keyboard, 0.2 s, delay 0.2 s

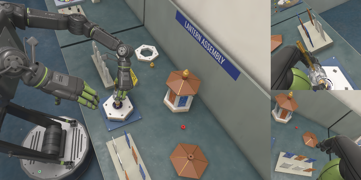R -184 530 362, 0 100 0, 100 0 10, 96, tips 15 -12 123, 21 106 124, 4 106 125, -13 107 122, -28 104 102. L -94 834 604, -34 93 -12, -33 0 94, 30, tips 15 -24 124, 24 -69 126, 6 -70 125, -10 -43 56, -22 -42 51. Base. Camera 1731, 0 80 61, 100 0 0

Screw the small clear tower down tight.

L> d1 f1 q7 z6 thumb 0 5 0 index 0 -5 0 middle 0 -5 0
